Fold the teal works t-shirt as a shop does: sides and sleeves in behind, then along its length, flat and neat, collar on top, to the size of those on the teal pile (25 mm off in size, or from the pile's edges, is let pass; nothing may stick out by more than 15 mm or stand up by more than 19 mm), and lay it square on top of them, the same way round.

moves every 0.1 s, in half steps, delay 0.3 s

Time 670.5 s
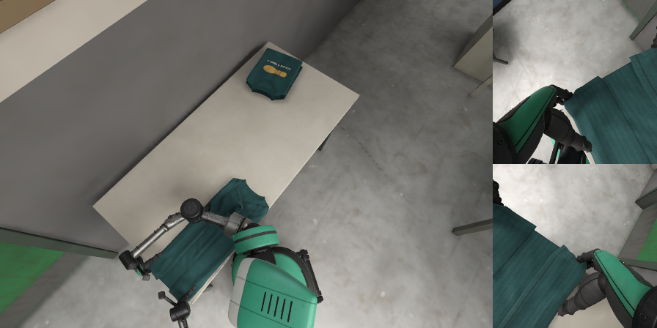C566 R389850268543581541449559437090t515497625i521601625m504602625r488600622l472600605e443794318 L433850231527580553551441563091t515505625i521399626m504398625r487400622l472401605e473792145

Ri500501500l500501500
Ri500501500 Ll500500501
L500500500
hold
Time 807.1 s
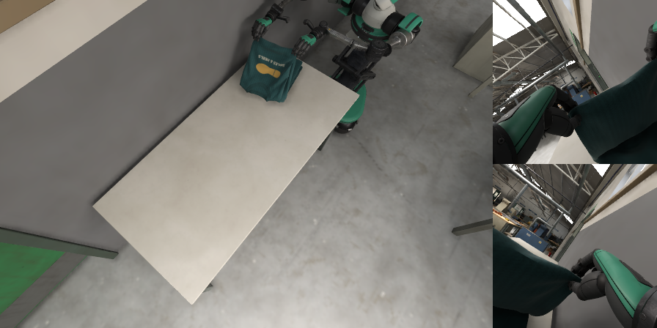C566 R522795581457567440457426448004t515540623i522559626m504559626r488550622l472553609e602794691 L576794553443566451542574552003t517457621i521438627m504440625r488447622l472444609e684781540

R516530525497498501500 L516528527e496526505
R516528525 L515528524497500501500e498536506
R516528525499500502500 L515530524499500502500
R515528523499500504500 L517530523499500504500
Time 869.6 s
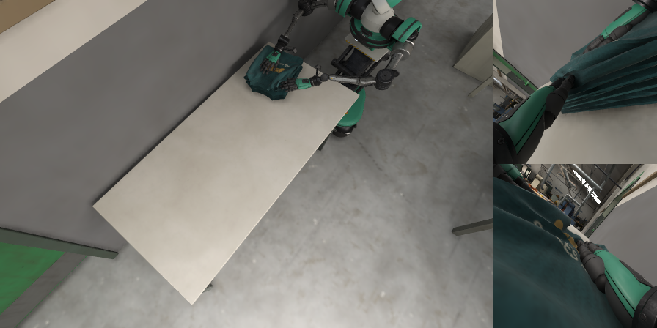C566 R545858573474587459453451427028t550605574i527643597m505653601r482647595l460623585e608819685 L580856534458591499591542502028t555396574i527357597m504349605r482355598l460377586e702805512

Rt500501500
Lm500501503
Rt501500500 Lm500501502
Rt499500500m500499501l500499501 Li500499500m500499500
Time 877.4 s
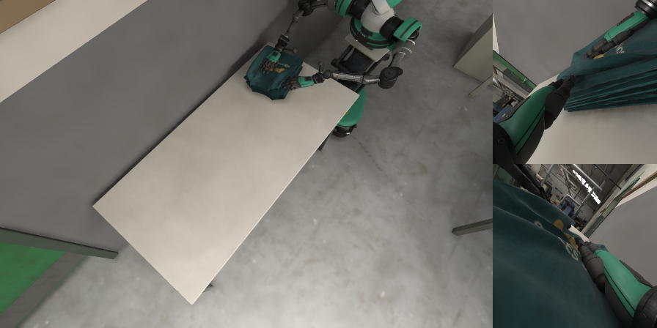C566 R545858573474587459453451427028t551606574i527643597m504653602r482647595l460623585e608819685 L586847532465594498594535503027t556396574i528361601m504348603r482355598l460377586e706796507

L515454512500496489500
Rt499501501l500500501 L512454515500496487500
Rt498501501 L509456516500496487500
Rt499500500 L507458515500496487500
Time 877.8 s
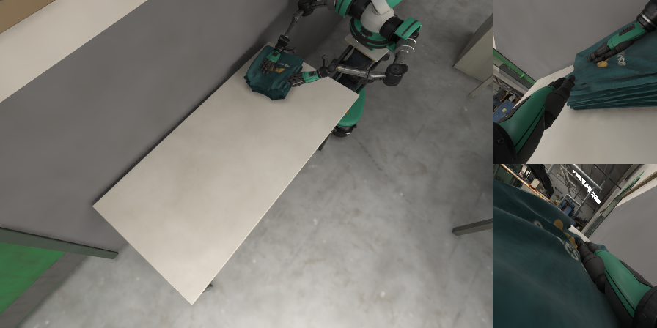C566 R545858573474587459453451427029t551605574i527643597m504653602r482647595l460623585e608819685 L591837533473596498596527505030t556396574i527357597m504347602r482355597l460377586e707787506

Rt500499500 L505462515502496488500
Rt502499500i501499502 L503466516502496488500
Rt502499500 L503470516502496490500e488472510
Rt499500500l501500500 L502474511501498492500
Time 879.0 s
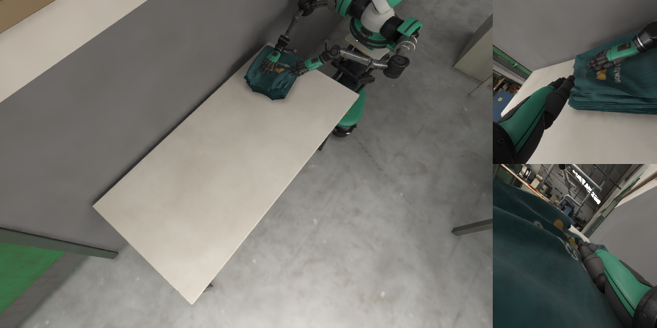C566 R545858573474587459453451427028t550606574i527644596m504653602r482647595l461623584e608819685 L595822540488599499599512510030t556396574i527356597m504347602r482355597l460377586e703777509

Rt501500501i500498500
Ri500498500m499500500
Ri500499499
Ri501499499l500500501
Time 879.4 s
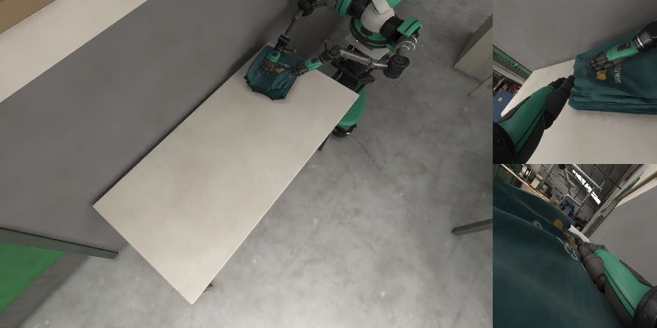C566 R545858573474587459453451427028t551605574i527643598m505653602r482647595l460623585e608819685 L595822540488599499599512510030t556396574i527356597m504347602r482355597l460377586e703777509

L498500499
hold
Rt500499500i500500501
Ri500501501 L497502501
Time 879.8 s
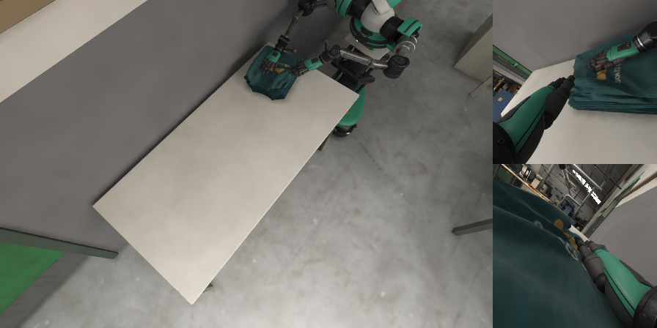C566 R545858573474587459453451427028t552605575i527643595m504653602r482647595l460623585e608819685 L595822540488599499599512510030t556396574i527356597m504347602r482355597l460377586e703777509

Rt501499500i500500502 L480508503499500504500
Rt500501500i500498503m500500501 L457516508499502508500
Rt501500500i500497504 L443522511498504510500
Rt499500500 L441526511498504510500
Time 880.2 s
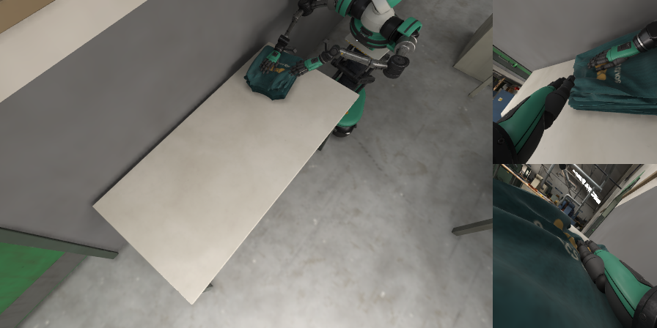C566 R545858574474587459453451427029t551605574i527645595m504653602r482647595l460623585e608819685 L593823540487599498599513510030t556396574i527356597m504347602r482355597l460377586e702777509

Rt499500500i499498503m501500499 L443528509498504512500
Rm501501498 L448532509500504513500
Rl501499500 L450536508500504513500
L451540506500504511500
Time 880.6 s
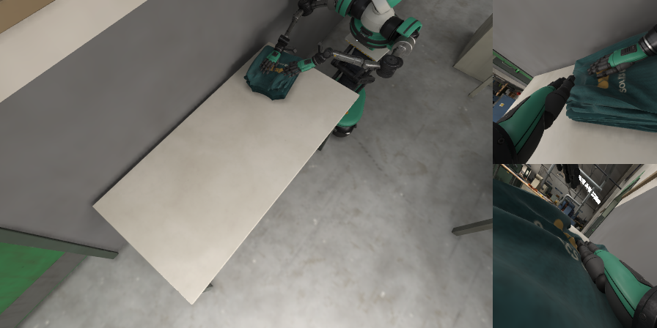C566 R544858573474587459453451427028t551605574i527643597m504654602r482647595l460623585e608819685 L581828542480598498598520507030t556396574i527356597m504347602r482355597l460377586e694782514

L451546506498504510500e471526528
L456550503498504510500
Rm500502496l500499501 L468546501499504508500
Rm500502496 L481540500501504509500
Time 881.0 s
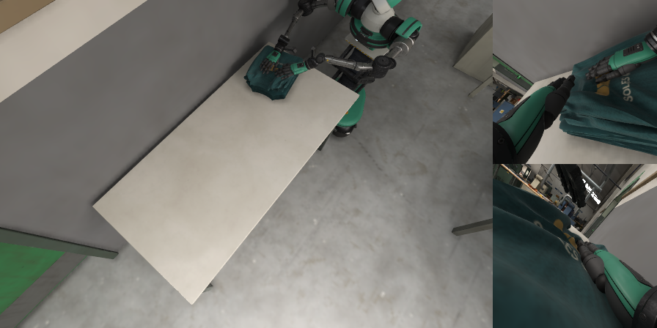C566 R544858573473587459453451427028t551605574i527643597m505653603r482647595l461622585e608819685 L570836543473596498596528504030t556396574i527356597m504347602r482355597l460377586e688788519

Rm500502495 L494534498
R500508500i500499501m500503493l500499502 L506530496501500504500
Rm500504492 L511524493
Rm500500501l500500501 L513522492499500502500
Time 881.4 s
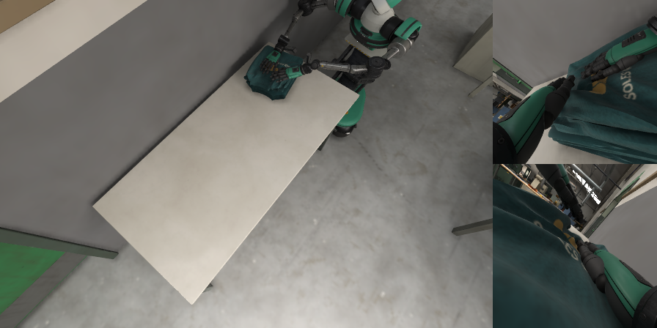C566 R545858573473587459453451427029t551605574i527643597m504655601r482647595l461622585e608819685 L566845543467595499594533502030t556396574i527356597m504347602r482355597l460377586e686794522

Rm500498504 L514518490499500502500
Rm500498504l499500500 L516516491
Rm500497504 L516514491499500502500
L516512491
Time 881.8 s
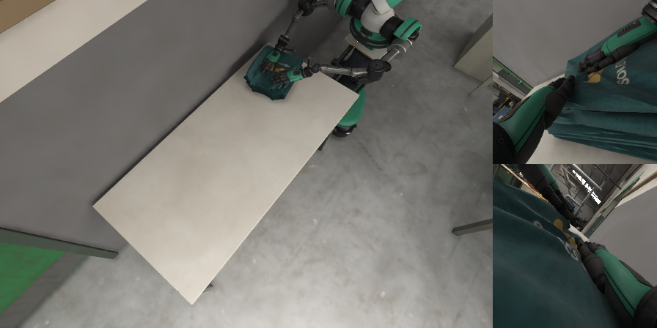C566 R545858573474587459453451427030t551605574i527643597m504656598r482647595l460622586e608819685 L568849542466594499594535502030t556396574i527356597m504347602r482355597l460377586e689797520

Rt500499501 L516510491e516502486
L516508491501500503500e516500486
L516506491e517502487
Rt499500500l500500499 L517506489t500500501
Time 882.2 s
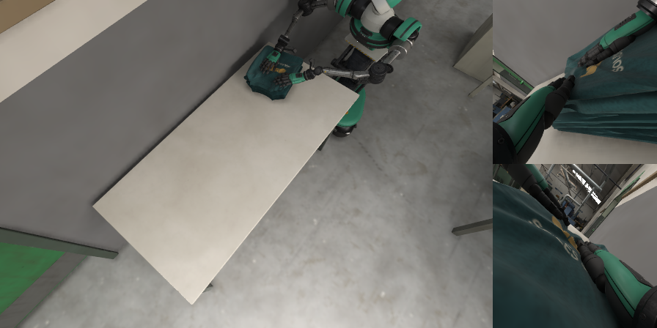C566 R545858573474587459453451427028t551605574i527643597m504654602r482647595l460623586e608819685 L572851540464593498593536502030t556396574i527356597m504347602r482355597l460377586e692799517

L517506489500500500500
Rt499501500 L516506491
Rt501500500 L516504491i499501501
Rt500501500l500500501 L517504489501500503500t499500500
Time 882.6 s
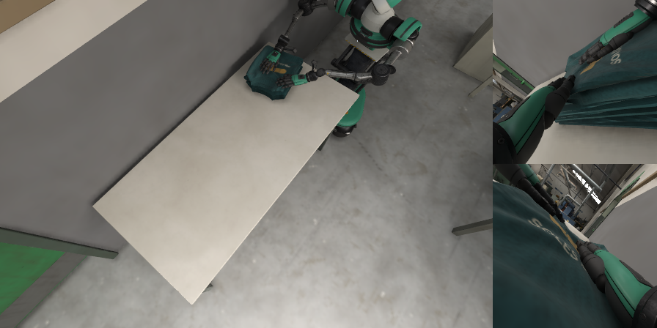C566 R545858573474587459453451427029t550605575i527643597m504653602r482647595l460623585e608819685 L575852538463593499593537502030t556396574i527356596m505346601r482355597l460377586e696800514

Rt501500500 L516504491m499501501
L516504491
Rt499500500 L514504490i499502502
Rt500499500l501500501 L512504491499500502500r500501501
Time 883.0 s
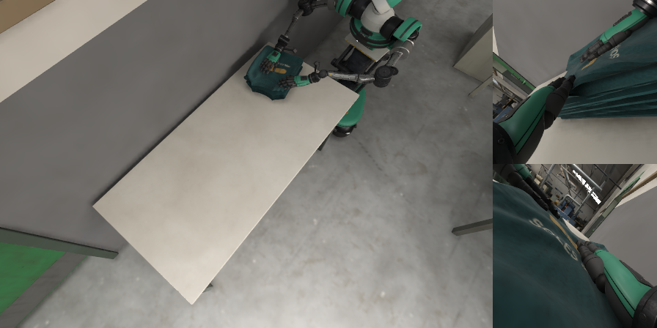C566 R545858573474587459453451427028t552605574i527644597m505653602r482647595l460623585e608819685 L579853536461592499592539502030t555396574i527356596m505346601r482355597l460377586e700801512

Rt501499500 L508504495
Lm500501502
Rt501500500
Rt499500500 Li500501502
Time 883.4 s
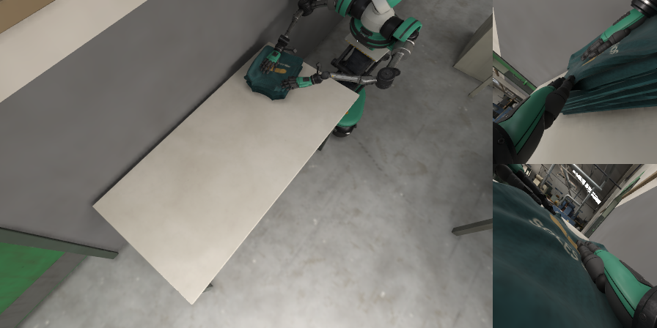C566 R545858573474587459453451427029t551605574i527643597m505653602r482647595l460623585e608819685 L582853535460592498592540502029t555396574i526357597m504347601r483355598l460377586e703802510

Rm499500501
Ri499498502l500499500
Rt499500500m499499501 Lm500501501
Rt501500500m499500500 Li501501501
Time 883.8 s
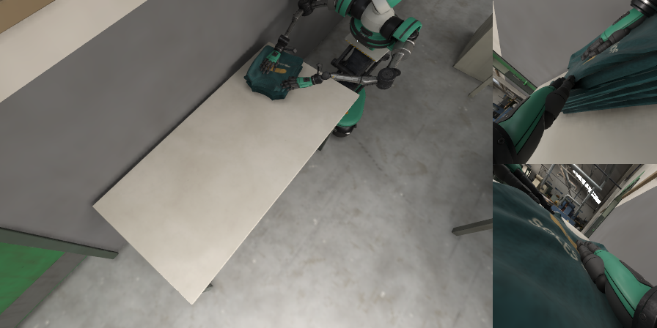C566 R545858573474587459453451427029t551605574i527643597m504654602r482647595l461623585e608819685 L582853535460592499592540502030t555396574i526356597m504347602r483356598l460377586e703802510

hold
Rm500499500l499500500
Rt499500501
Rt499500501
Rt500500501i499499501 Li500502501
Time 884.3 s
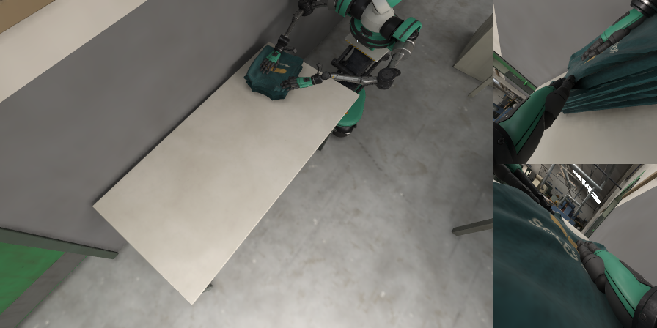C566 R545858573474587459453451427029t551605574i527643597m504654601r482647595l461623585e608819685 L582853535460592499592540502029t555396574i527356597m504347602r483356598l460377586e703802510

Lm500501500
hold
Li500501501
Rt500499500i500499502m500500501l500500501
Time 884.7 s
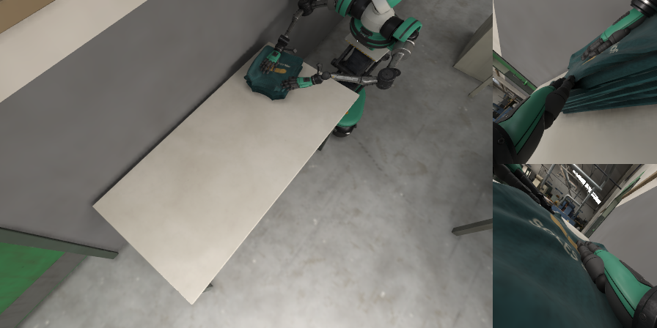C566 R545858573474587459453451427028t551605575i526643597m504653602r482647595l460623585e608819685 L582853535460592499592540502029t555396574i527357597m504347602r483356598l460377586e703802510

Lm500500501
Rt501499500 Li500501501
Rt501500500
Rt498501500m500499501
